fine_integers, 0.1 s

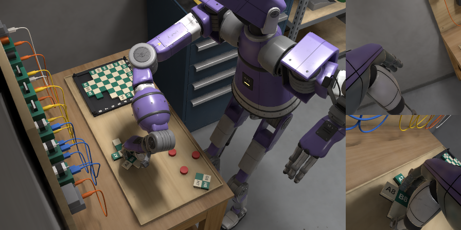R 502 -86 57, 1 -2 -100, 22 -97 2, 51, tips 15 14 124, 24 79 125, 6 79 125, -10 42 56. L 302 385 433, 0 0 -100, -100 0 0, 96, tips 15 12 123, 21 -106 124, 4 -106 125, -13 -107 122. Base. Camera 914 570 1260, -42 -47 -77, -76 65 2
50153,-8574,5721,31045,3532,197,5059,1523,1363,12422,2417,7913,12522,645,7929,12500,-977,4241,5648,30169,38491,43309,22190,-22197,6,9600,1504,1200,12308,2108,-10567,12423,401,-10620,12530,-1253,-10691,12154,0,0,0

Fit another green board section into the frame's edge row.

49225,-13317,6357,30682,6008,392,3615,1612,2829,12222,2318,7170,12435,619,7169,12334,-972,4163,5697,30171,38471,43340,22199,-22199,-2,9600,1501,1199,12308,2111,-10567,12423,401,-10620,12530,-1255,-10691,12154,-2,-4,0
